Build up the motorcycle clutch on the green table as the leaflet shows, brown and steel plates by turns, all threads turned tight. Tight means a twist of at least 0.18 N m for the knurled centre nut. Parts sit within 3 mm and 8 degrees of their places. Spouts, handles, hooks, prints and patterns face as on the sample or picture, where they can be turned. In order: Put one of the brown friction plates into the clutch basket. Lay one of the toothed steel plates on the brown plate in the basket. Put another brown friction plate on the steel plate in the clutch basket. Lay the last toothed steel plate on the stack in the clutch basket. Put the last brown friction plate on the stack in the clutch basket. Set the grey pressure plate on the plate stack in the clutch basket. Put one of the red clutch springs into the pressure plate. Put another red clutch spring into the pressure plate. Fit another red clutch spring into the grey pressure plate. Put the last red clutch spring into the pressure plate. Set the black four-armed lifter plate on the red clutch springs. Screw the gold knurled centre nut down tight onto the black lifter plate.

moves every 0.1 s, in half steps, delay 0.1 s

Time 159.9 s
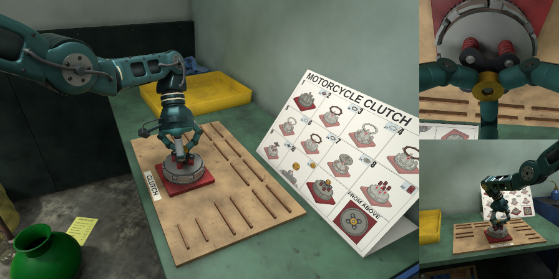C533 R482608402511599513510486598022t500480634i516509635m483510636e441531360

R501494498519608512500
R501494498515608513500
R500496500511608518500
R500496500508608521500t500509496i486491489m516489486
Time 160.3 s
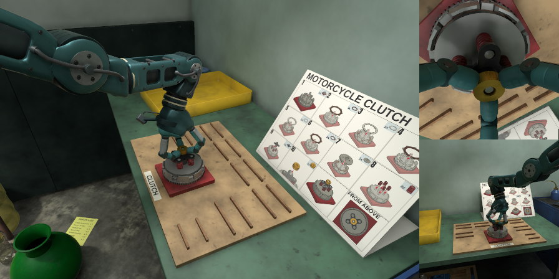C533 R482608402513598514578481560022t500481633i516509635m483510636e447530356

R498496499506608521500
R498496499503610521500m516490486
R498498499498610520500m515490486
R498498499497610516500t500510494i487491488m515490487
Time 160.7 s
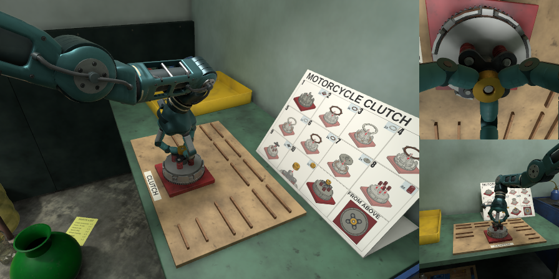C533 R482609402507600507599494484022t500480635i516509635m483510635e449534350

R498498499497610513500m515490488
R498498499498610509500m515490487
R497498500498612506500i487492489m515490487
R496498499499612502500i487492490m515490487
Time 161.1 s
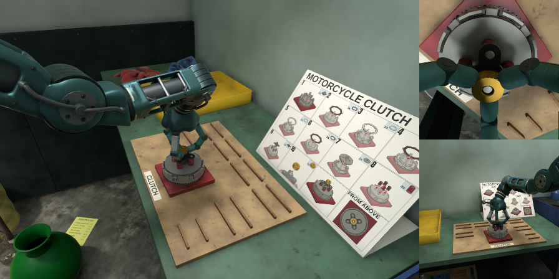C533 R482609402500600500558500418022t500480635i516509634m483510635e442545342

R497498500500610500500i487492490m515490487
R497498500501602498500i487491490m515489487
R497498500503588497500i487491490m515489487
R497498503503568497500i487491490m515489487
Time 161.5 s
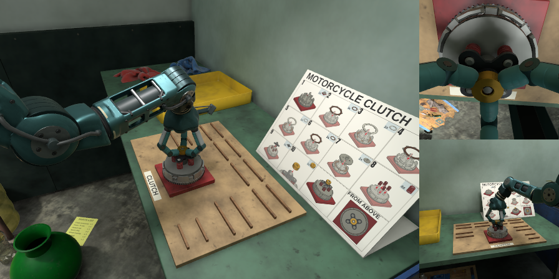C533 R482609401499600499484499401022t500480635i516509634m483510635e432553337

R497498503501550498500i487491490m515489487
R497496503501532498500i487491490m515489487
R499496502501516498500i487491490m515489487
Ri487491490m515489487
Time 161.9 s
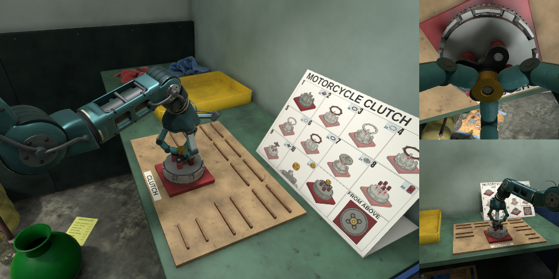C533 R482609401499600500454500411022t500480635i516509634m483510635e429555337

Ri488491490m515489487
Rt500511493i488491490m515489487
R499498502500498500500t500506497i493495496m508494494
R499498502500496500500t500499500i499500500m501500500
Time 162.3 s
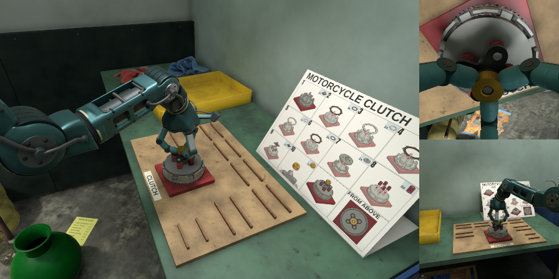C533 R482609401499600500453500412022t500480635i516509634m483510635e429555337

R499498502500494500500i501500500m499500500
R499498502501494498500t500498500i501501500m499501500
R499500502501484498500t500498499i501501499m499501499
R500500500498462499500t500498499i502501499m498501499
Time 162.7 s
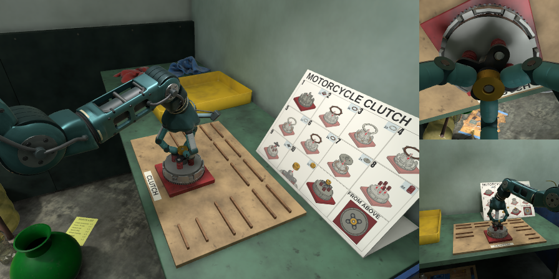C533 R481608402500600501459501409027t500477635i518511635m481511636e430555337

R500500500497436500500t500497500i502501499m497501500
R501500498500412500500t500498500i502501499
R501500498500398500500
R503500500500394500500
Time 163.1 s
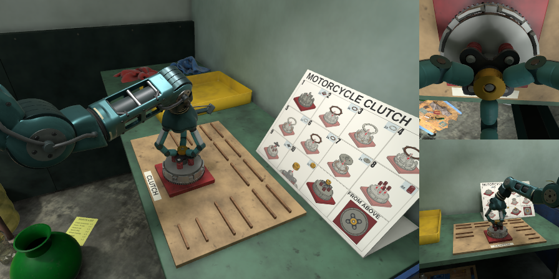C533 R481609401500600499517499401032t500475635i521512634m479512635e436550339

R502500501501392498500t500500501i501501502
R502498501504392495500t500499501m499501501
R499498502505402494500i501501502
R499498502505422494500
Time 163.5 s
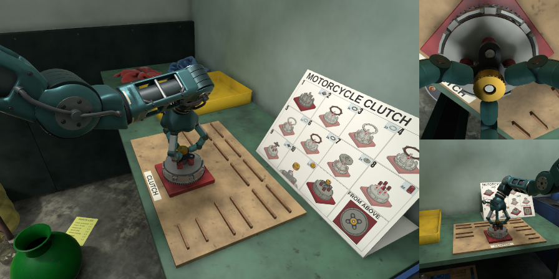C533 R482608402503600503581499441034t500474636i522513636m478513636e446540346

R500498500504450495500
R500498500503478497500
hold
hold
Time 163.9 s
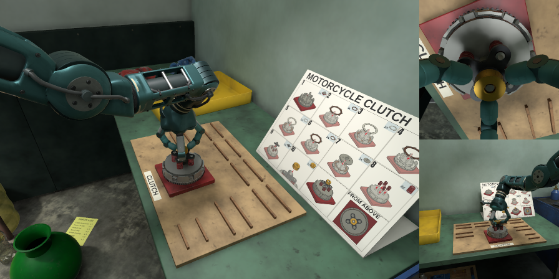C533 R481608402504600506592498461035t500474636i522513636m478513636e448537348

hold
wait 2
R502500501
hold
hold
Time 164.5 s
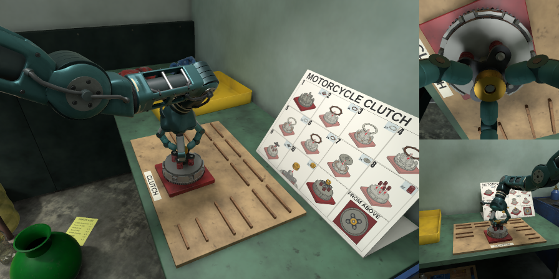C533 R482608402504600506592498460035t500474636i522513636m478513636e448536348

hold
Rt500506500i496497500m505497500
Rt500512500i491495500m509495500
Rt500512500i490494500m510494500
Rt500500498i497498497m503498497
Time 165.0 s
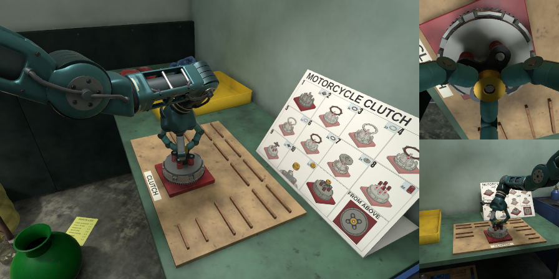C533 R482608402504600506592498460023t500481637i518510638m482510638e448536348

Rt500504494i491495491m510494491
Rt500509491i485491485m516491485
R502500501499512502500t500511492i483490486m517490486
R500498500497534503500t500507496i488493492m512493492
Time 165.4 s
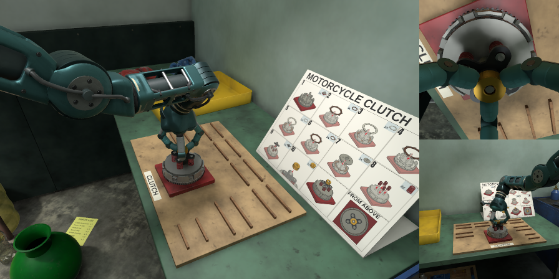C533 R482609402504600505591499458023t500481634i517510635m483510635e448536348

R501498498496560505500
R503498500496580507500i487493491m513493491
R501500498496592507500i488493492m512493492
R501500498497594503500t500506496i489494493m511494492
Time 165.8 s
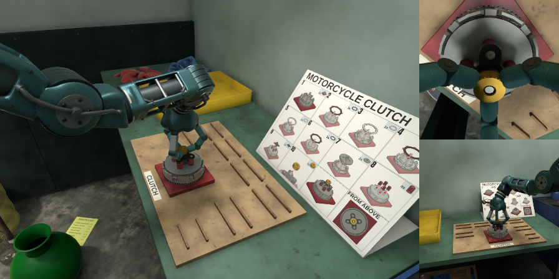C533 R482609402501600500556500417023t500481635i517510635m483510636e443544343

R500500500499594502500t500508495i487493492m513492490
R500500500500596500500t500509494i486492490m515491488
R500500500502590501500t500510493i484491488m517490486
R498500499502580501500m517490487
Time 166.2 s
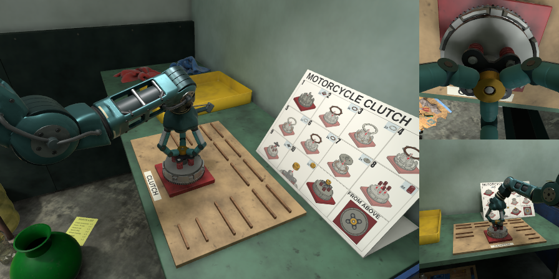C533 R482609402500600500485500401023t500481635i517510635m483510635e434552338

R500500500500568500500
R500498500500554500500i484491489
R500498500500536500500
hold
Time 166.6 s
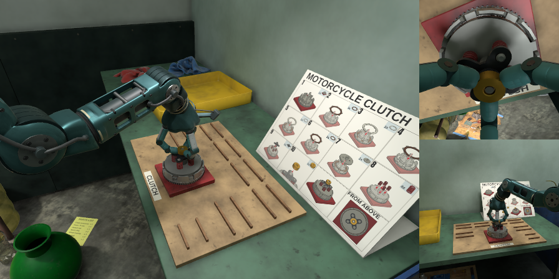C533 R482609402501600500455500411023t500481635i517510635m483510635e429555337

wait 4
R498498499
hold
hold
R498496499500502503500t500508495i488493492m513493491
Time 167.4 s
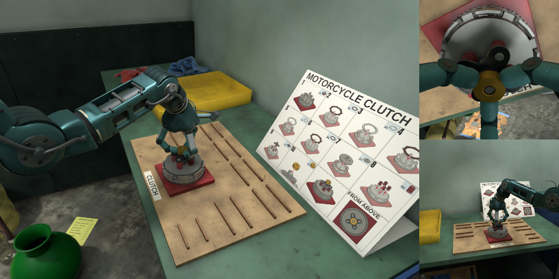C533 R482609402501600500454500411023t500481635i518510635m483510635e429555337

Rt500503498i495497497m505497497
R498494499t500499500i500500501m499500500
R498492499t500499500i501501500
R500484500500502500500t500498499i501501499m499501499
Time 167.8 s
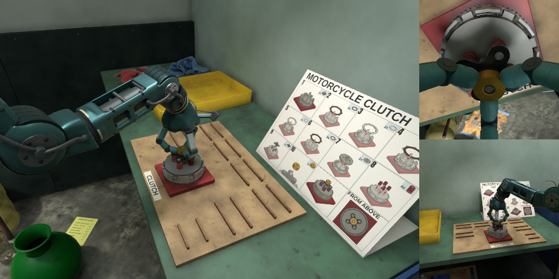C533 R482608402500600500454500411025t500479635i518511636m482510636e429555337

R500474500t500498499i502501499m498501499
R500460500t500495500i505503500m494503500
R498452499t500490502i508505502m491505501
R500446500i507504501
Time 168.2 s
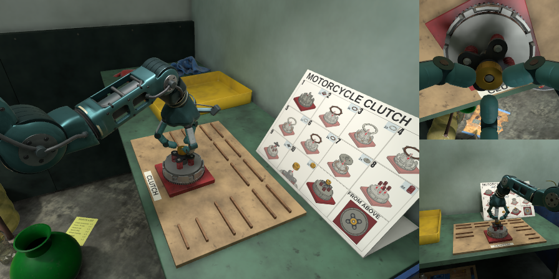C533 R482600402500600500453500412037t500473635i523513636m477513636e430554338

R500446500
R500456500
R500470500
R500486500
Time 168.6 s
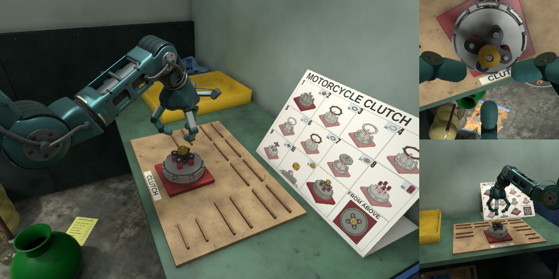C533 R482591402500600500453500412047t500468637i527516636m473516637e431553339

R500496500
hold
hold
hold
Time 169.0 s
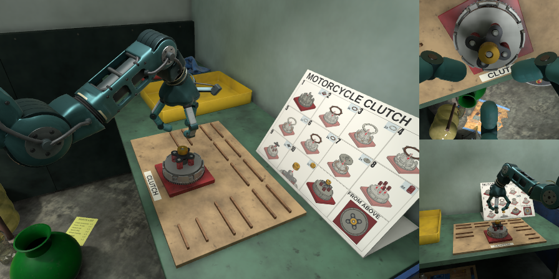C533 R482590402500600500453500412047t500468637i528516636m473516637e431553339

hold
hold
hold
hold
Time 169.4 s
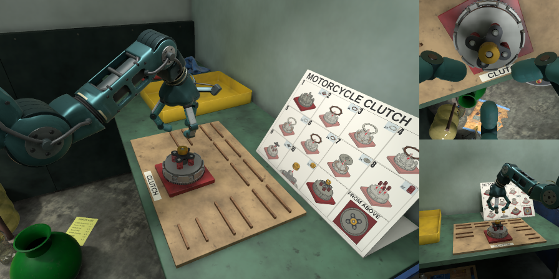C533 R482590402500600500453500412047t500468637i528516636m473516637e431553339

hold
hold
hold
hold
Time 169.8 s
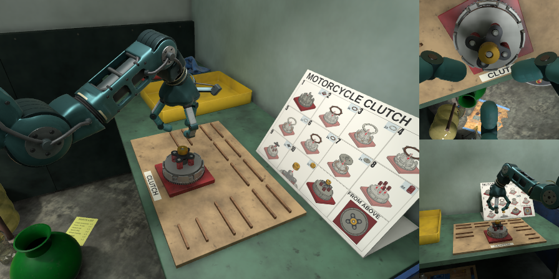C533 R482590402500600500453500412047t500468637i528516636m473516637e431553339

done
